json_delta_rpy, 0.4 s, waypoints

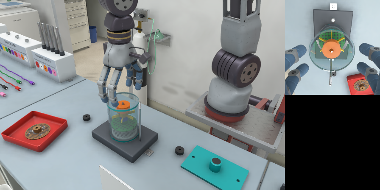R 707 -180 186, 0 0 -100, 100 9 0, 87, tips 18 -51 147, 18 52 147, -18 52 147, -18 -52 147. Base. Camera 1080 207 511, -65 -54 -53, -64 77 0

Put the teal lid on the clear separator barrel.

{"arm": {"position": {"x": -12.1, "y": 66.2, "z": 2.3}, "rotation": {"roll": -0.1, "pitch": 0.0, "yaw": 19.5}, "grip": 0.50, "thumb": {"thumb_x": 0.0, "thumb_y": 8.7, "thumb_z": 0.0}, "index": {"index_x": 0.0, "index_y": -18.2, "index_z": 0.0}, "middle": {"middle_x": 0.0, "middle_y": -17.5, "middle_z": 0.0}, "ring": {"ring_x": 0.0, "ring_y": 18.6, "ring_z": 0.0}}, "base": {"forward": 0.0, "left": 0.2, "turn_left": 0.0}}
